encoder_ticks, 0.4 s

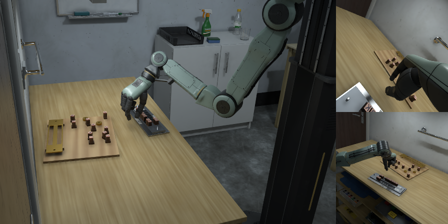R joints 46 17 99 39 -95 -61, 540 -275 75, 11 -1 -99, 90 43 10, 10, tips 19 36 149, 21 77 150, 8 52 88, -13 49 79. Torso joints 623. Base. Camera 795 1110 774, -26 -86 -43, -96 26 4
2572,2238,3173,2493,969,1349,10,19,36,149,21,77,150,8,52,88,-13,49,79,623,0,0,2048

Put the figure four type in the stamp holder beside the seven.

2482,2381,2941,2536,980,1176,10,19,36,149,20,77,150,8,52,89,-13,49,80,623,0,0,2048
